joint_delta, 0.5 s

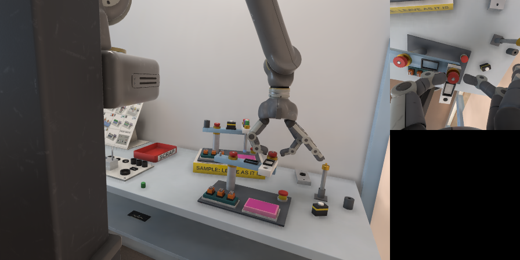R joints 34 46 -13 108 11 32 24, 430 -370 160, 1 -3 -100, -4 -100 3, 34, tips 0 -30 158, 30 124 157, 0 28 160, -30 124 157. Torso joints 914. Base. Camera -338 -290 385, 95 22 -21, 23 -97 4

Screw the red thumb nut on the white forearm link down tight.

R497504496501500498505493t500505501i500500500m500494500r500500500 B500500500
